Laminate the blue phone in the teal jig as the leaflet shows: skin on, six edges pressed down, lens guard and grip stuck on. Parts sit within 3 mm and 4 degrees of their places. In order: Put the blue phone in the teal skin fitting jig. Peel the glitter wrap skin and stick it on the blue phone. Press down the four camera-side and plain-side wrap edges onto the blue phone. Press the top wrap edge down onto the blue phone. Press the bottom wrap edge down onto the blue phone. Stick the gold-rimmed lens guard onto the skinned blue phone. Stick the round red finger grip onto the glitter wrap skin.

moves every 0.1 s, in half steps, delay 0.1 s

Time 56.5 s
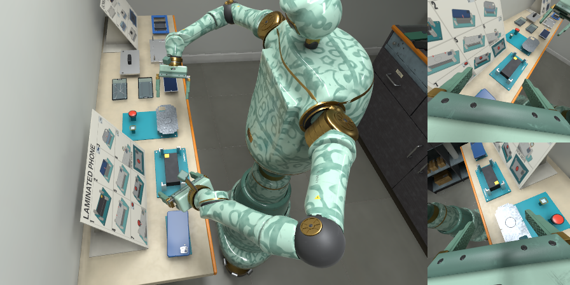C551 R470720484501572431400501500110e529665562 L485710375447560560574498568110e557633304

R482564497494484499500 L495524485498474500500e496510499
R478584496490478500500 L493530481496466499500
R483576495491480503500 L494538475496456497500
R489554496494486501500 L496536475498456498500
R492526499 L496526479500460500500
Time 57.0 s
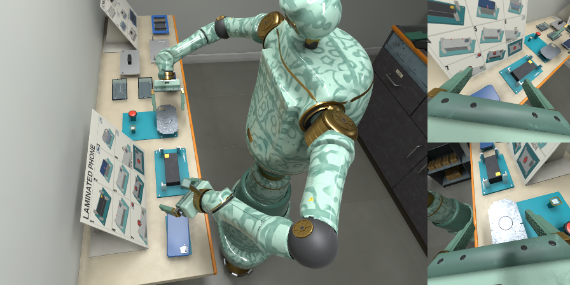C551 R466738482512567427401500484110e522676552 L483718370432561540550499587110e556638304

L497528481498460500500
L495528481498460500500
L495528481500460500500e489546506
L497526481500460500500e497558506
R502500500 L500524480500458500500e494558509
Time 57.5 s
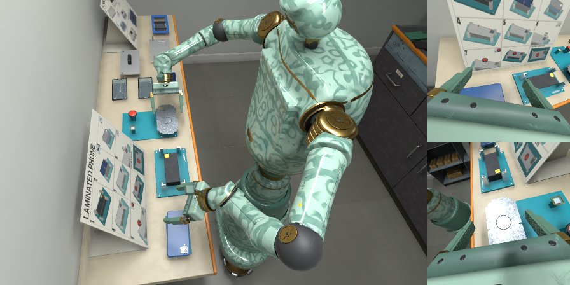C551 R465739482513567427401500483110e521677551 L482726364423562512515499599110e553649306

L499520484500458500500e481546515
L498516486500460500500e472534519
L500512488500460500500
L500510488500460500500
L502508488500460498500
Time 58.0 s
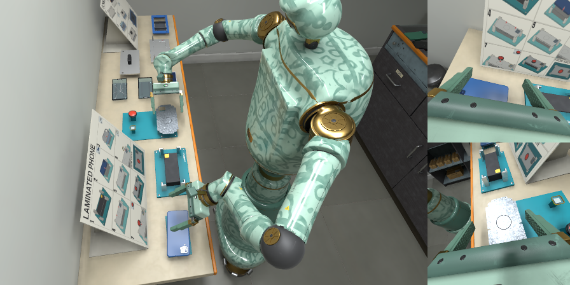C551 R465739482512567427401500483110e521677551 L482730360424563483478499598110e546659311

L502508488502460498500
L502508490502460500500
L504510490500460500500
L504510490500460498500e474532532
L504508490502460498500e476528532
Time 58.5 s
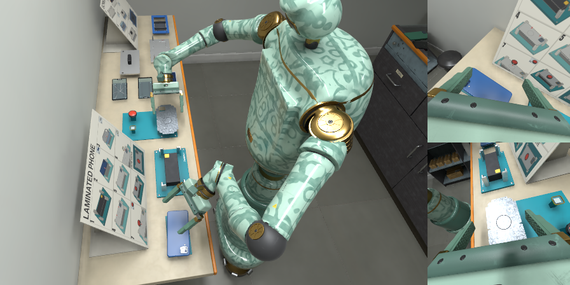C551 R465739482512567427401500483110e521677551 L483733357436564458444499583110e540668318

L506508491502460498500e480530531
L506510491500460498500e482532533
L506510491500460500500e484530534
L507508493500458500500e480520533
L507508493502460498500e476512530
